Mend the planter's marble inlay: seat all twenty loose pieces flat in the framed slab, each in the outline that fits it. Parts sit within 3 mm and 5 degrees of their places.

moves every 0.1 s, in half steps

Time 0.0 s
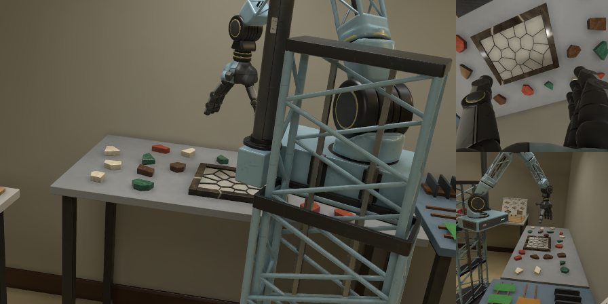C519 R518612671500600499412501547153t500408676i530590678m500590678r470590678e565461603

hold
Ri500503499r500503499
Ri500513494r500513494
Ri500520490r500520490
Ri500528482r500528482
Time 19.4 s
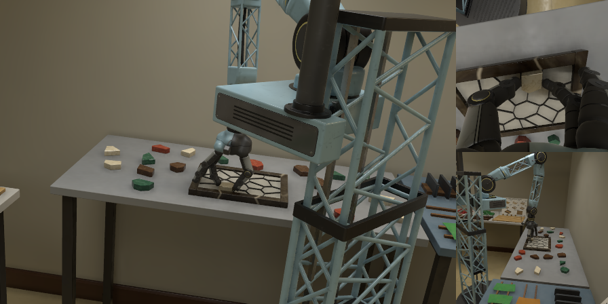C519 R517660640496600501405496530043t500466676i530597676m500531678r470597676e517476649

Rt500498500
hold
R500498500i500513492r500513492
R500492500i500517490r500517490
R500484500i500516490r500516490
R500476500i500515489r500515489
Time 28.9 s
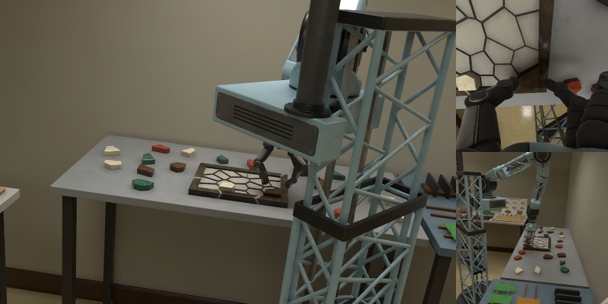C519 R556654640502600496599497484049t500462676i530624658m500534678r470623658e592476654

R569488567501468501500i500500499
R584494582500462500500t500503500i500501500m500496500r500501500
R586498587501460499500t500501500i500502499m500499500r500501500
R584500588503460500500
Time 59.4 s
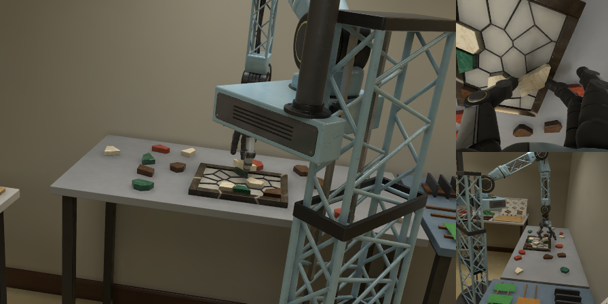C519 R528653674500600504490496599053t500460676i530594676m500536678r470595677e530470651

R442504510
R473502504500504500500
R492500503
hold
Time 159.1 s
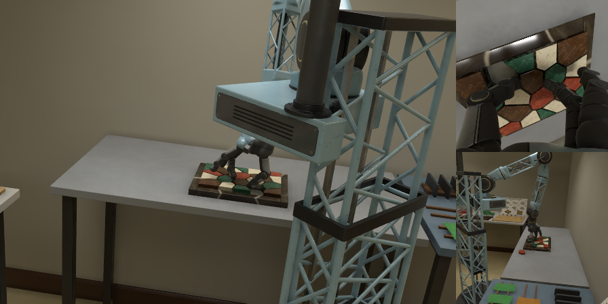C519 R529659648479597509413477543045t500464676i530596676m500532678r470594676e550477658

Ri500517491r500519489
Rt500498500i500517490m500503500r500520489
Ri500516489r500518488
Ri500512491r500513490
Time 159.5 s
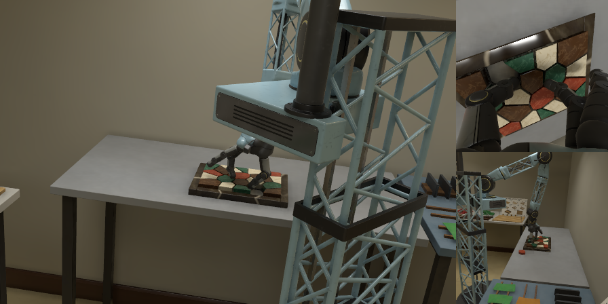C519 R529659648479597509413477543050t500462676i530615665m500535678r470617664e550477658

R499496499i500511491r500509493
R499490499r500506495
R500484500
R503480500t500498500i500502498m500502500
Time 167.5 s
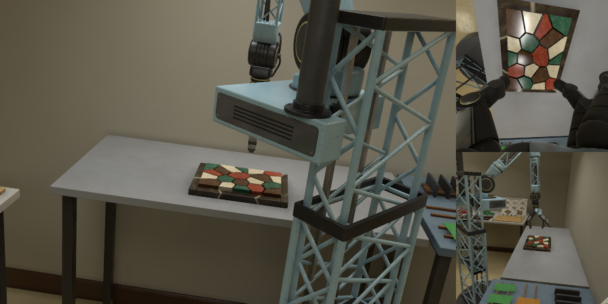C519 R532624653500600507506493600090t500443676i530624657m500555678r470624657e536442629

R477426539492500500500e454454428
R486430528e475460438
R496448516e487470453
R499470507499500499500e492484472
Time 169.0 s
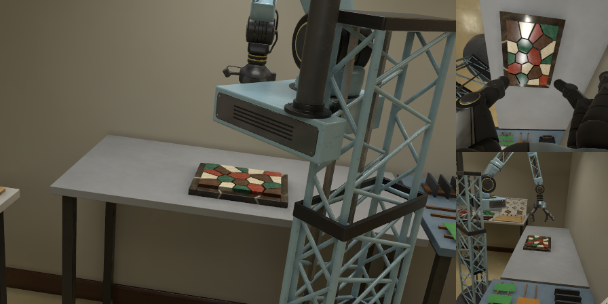C519 R529610658501600503506497600090t500442676i530624657m500556678r470624657e529433614

done
